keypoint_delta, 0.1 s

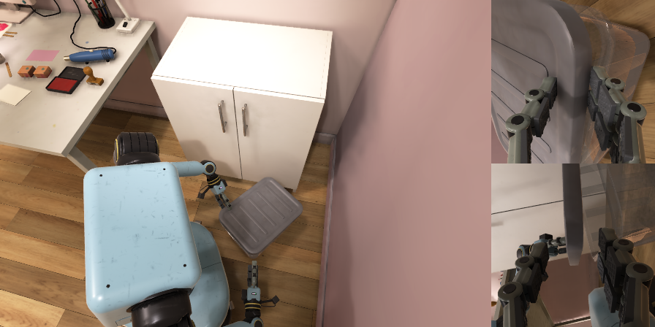R -7 1183 189, 3 14 99, -11 98 -14, 48. L -132 1198 459, 37 72 -59, -57 67 47, 30. Camera 1466, -3 86 51, 100 4 0

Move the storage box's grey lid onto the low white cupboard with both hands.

R501500502498500500499500500 L501500500514481486481521513
